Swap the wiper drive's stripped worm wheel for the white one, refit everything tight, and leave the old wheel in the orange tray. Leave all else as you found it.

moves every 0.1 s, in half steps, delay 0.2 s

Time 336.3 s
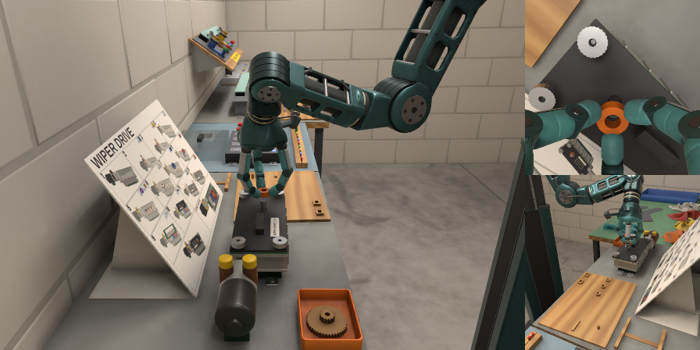C524 R499588433500600500521500402021t500481652i517510652m485509652e563547435

R498506495
R496512491
R497518493
R498522496
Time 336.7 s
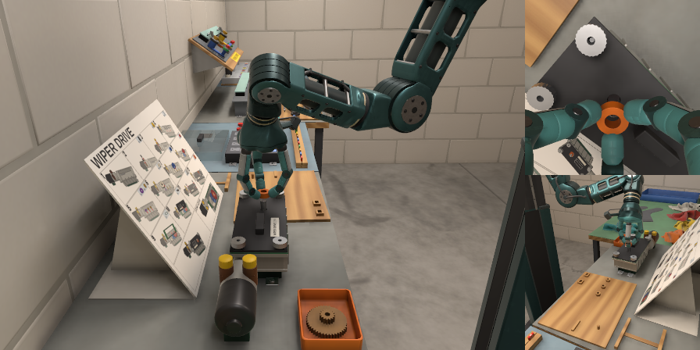C524 R498589432500600500521500402021t500481652i517510652m485509652e563547435

R502516499
hold
hold
hold
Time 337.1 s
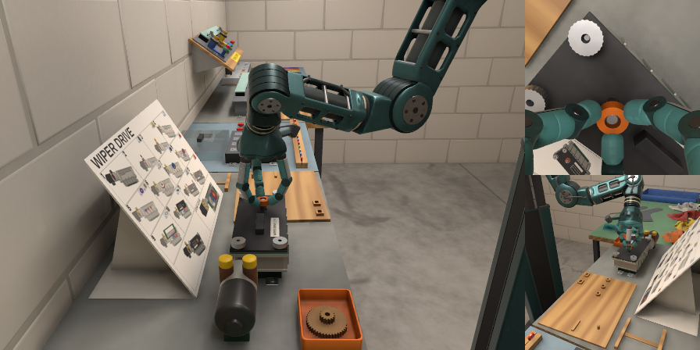C524 R498592432500600500522500402020t500481652i517510652m485509652e563547435

R500506500
R500514500
R500516500
R500516500
hold
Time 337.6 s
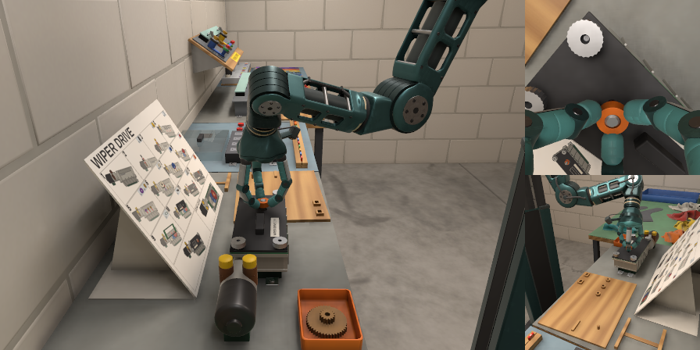C524 R498594432500600500521500402020t500481652i517510652m485509652e564547435

Ri490493495m509494496
Ri490493495
Ri490493495
Ri490493495
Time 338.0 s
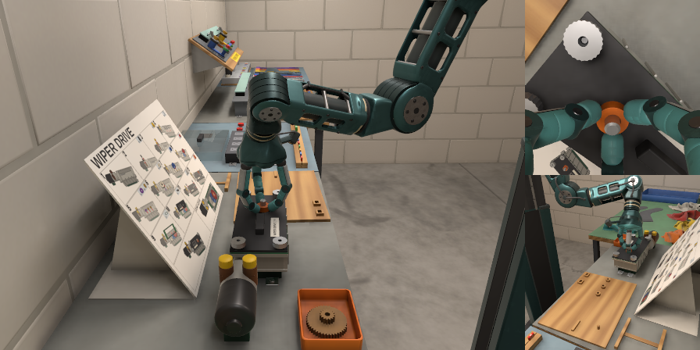C524 R498596432500600500522500402021t500481652i517510652m485509652e564547435

Rt500506498i493495497m507496497
Rt500502499i497498499m502499499
Rt500499500i501500500m499500500
Rt500499500m499501500
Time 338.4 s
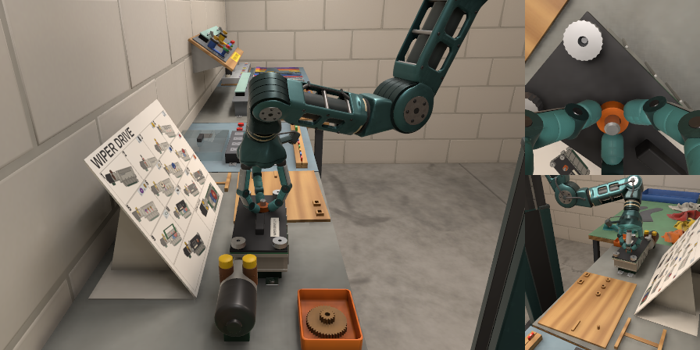C524 R498596432500600500522500402021t500481652i517510652m484509652e564547435

Rt500498500i502501500m499501500
Rt500498500i502501500m498501500
Rt500494500i505503500m494504500
Rt500489500i509505500m488507500
Rt500485500i513508500m485509500
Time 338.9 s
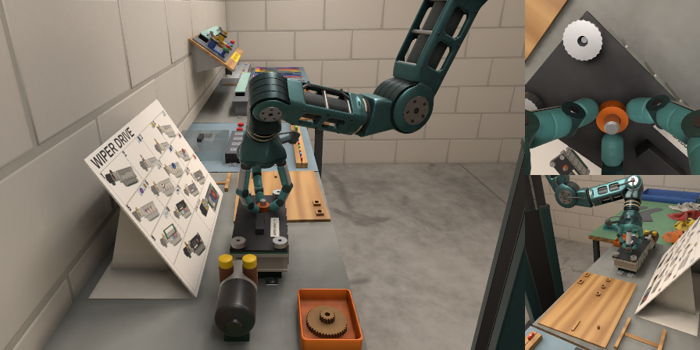C524 R498596432500600500522500402029t500477652i520512652m481511652e564547435

Rm488507500
hold
hold
R500498500500498500500m499500500
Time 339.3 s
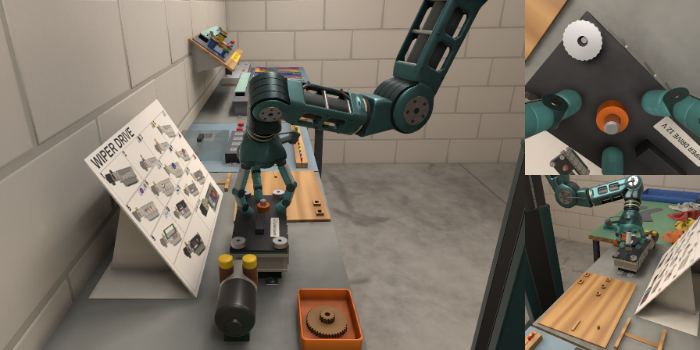C524 R498596432500600500522500402059t500462652i532519652m467519652e564547435

R500478500500490500500
R500452500500484500500
R500422500500482500500
R505402502500480500500
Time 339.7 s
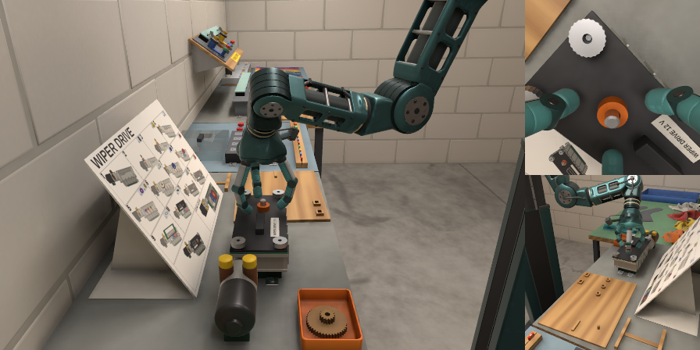C524 R498592432500600500526500403060t500462652i533519652m466519652e564547435

R525402507500466500500
R549418511500450500500
R572452519500448500500
R582484523499456498500
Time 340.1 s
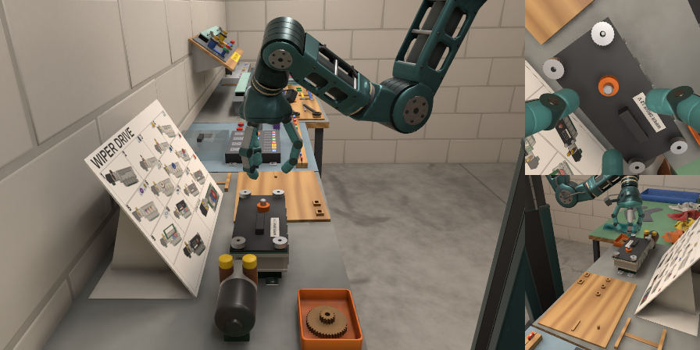C524 R502573433500600500546500411060t500462652i533519652m466519652e564547435

R581498521499464498500
R571500517500470500500
R550502513
R527502508
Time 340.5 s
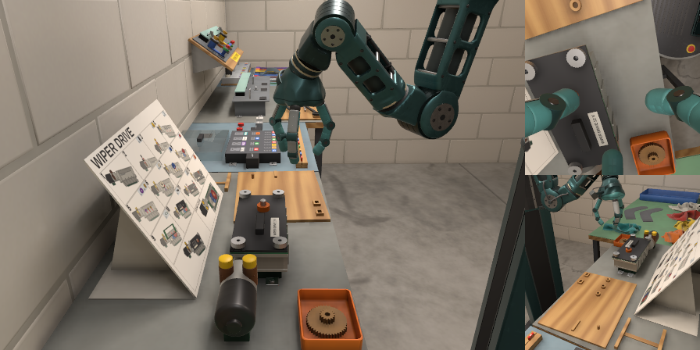C524 R518569437500600500571500430060t500462652i533519652m466519652e578552440

R512502501
hold
R500500500
hold
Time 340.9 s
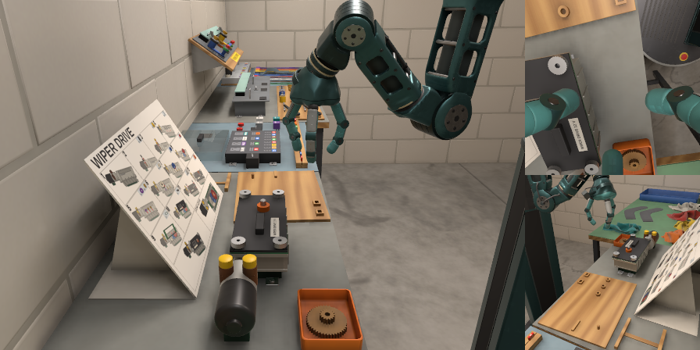C524 R524569438500600500574500433060t500462652i533519652m466519652e586553442

hold
hold
hold
hold
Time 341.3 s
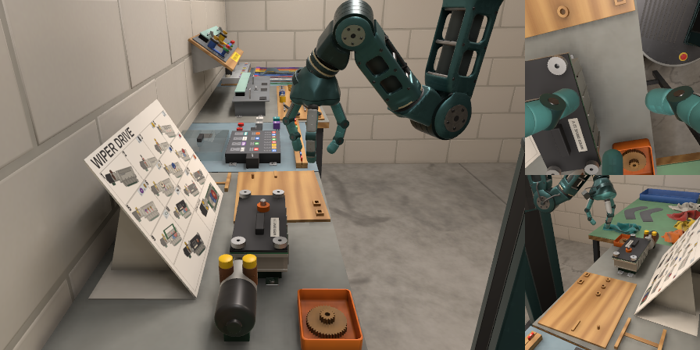C524 R524569438500600500574500433060t500462652i533519652m466519652e586553442

hold
hold
hold
hold
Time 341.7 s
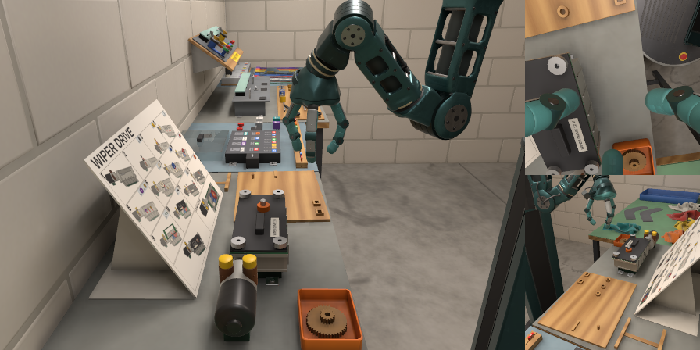C524 R524569438500600500574500433060t500462652i533519652m466519652e586553442

done
